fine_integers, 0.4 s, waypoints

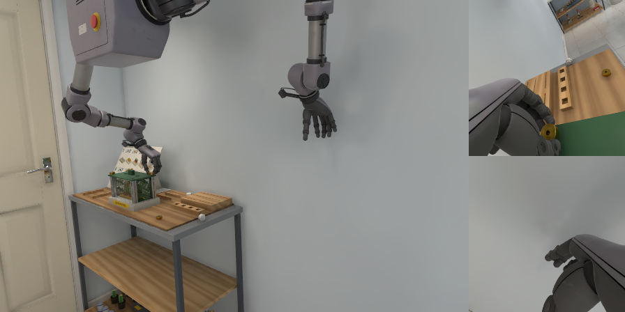R 487 -386 365, 0 0 -100, 100 0 0, 96, tips 15 -12 123, 26 105 124, 5 106 125, -16 106 122, -40 102 103. L 340 417 178, 0 1 -100, -40 92 1, 19, tips 16 -29 124, 22 -63 125, 5 -63 125, -12 -43 56, -28 -40 51. Base. Camera -472 -865 453, 74 66 -14, 66 -75 -4
48664,-38620,36546,22218,22211,-2,9600,1501,-1205,12306,2592,10542,12444,500,10633,12532,-1610,10618,12174,-3972,10202,10319,33958,41702,17801,-6418,30719,213,1891,1557,-2944,12409,2193,-6337,12489,500,-6332,12474,-1176,-4266,5564,-2779,-4033,5057,0,0,0

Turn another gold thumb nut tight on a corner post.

48684,-38651,36584,22215,22214,0,9600,1499,-1201,12307,2591,10539,12445,500,10631,12533,-1610,10615,12175,-3972,10200,10320,34041,41807,17844,7392,30571,-2,544,1561,-3029,12394,2195,-6315,12452,500,-6304,12444,-1162,-4246,5598,-2758,-4041,5050,5,0,0
